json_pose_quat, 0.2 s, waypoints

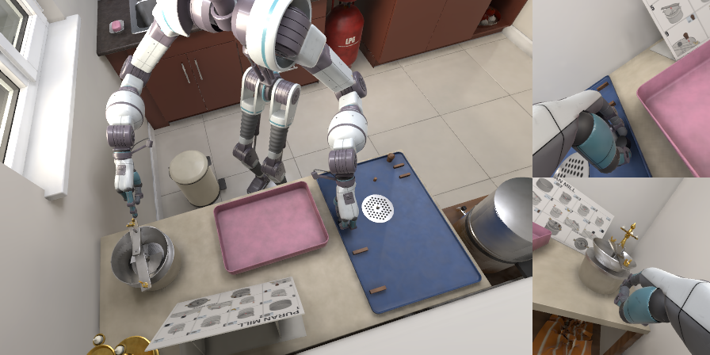R 656 -118 102, 22 14 -97, 83 50 26, 0, tips 45 96 117, 40 136 150, 8 50 80. L 283 588 29, 0 0 -100, -65 -76 0, 19, tips 22 -37 153, 30 -78 154, 5 -75 155. Base. Camera 752 675 1113, -37 -35 -86, -56 83 -9
{"right": {"position": [0.656, -0.118, 0.102], "rotation": [0.062, 0.486, 0.864, 0.114], "gripper": 0.000, "thumb": [0.045, 0.096, 0.117], "index": [0.040, 0.136, 0.150], "middle": [0.008, 0.050, 0.080]}, "left": {"position": [0.283, 0.588, 0.029], "rotation": [0.000, 0.937, -0.349, -0.001], "gripper": 0.019, "thumb": [0.022, -0.037, 0.153], "index": [0.030, -0.078, 0.154], "middle": [0.005, -0.075, 0.155]}, "base": [0.000, 0.000, 0.000]}

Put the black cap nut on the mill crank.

{"right": {"index": [0.040, 0.136, 0.149]}, "left": {"position": [0.283, 0.588, 0.036], "gripper": 0.004, "thumb": [0.023, -0.046, 0.151], "index": [0.030, -0.073, 0.153], "middle": [0.006, -0.072, 0.153]}}
